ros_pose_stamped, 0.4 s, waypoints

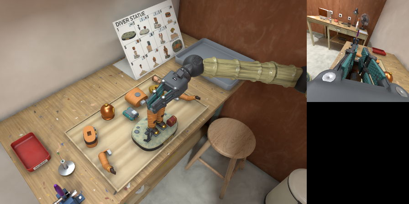R 717 -59 182, -3 98 -21, 100 3 -1, 15. Base. Camera 373 309 725, 47 -50 -73, -71 -71 3
pose: {position: {x: 0.7167, y: -0.0585, z: 0.1816}, orientation: {x: -0.545, y: -0.556, z: -0.435, w: 0.453}}
gripper: {position: 0.0153}
base: {forward: 0.0000, left: 0.0000, turn_left: 0.000}

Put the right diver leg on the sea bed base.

pose: {position: {x: 0.7169, y: -0.0585, z: 0.1813}, orientation: {x: -0.548, y: -0.553, z: -0.431, w: 0.456}}
gripper: {position: 0.0277}
base: {forward: -0.0007, left: 0.0000, turn_left: 0.000}
